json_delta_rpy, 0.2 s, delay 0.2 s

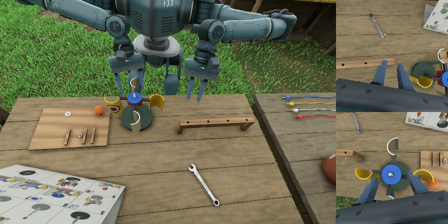R 445 -33 998, 43 21 -88, 44 -90 0, 68. L 477 197 1036, 50 -4 -87, -9 -100 0, 26. Base. Camera 833 96 1462, -55 3 -84, -9 99 10

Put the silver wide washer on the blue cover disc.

{"right": {"position": {"x": 9.1, "y": -43.8, "z": -3.9}, "rotation": {"roll": 0.1, "pitch": 0.1, "yaw": -5.8}, "grip": 0.31}}
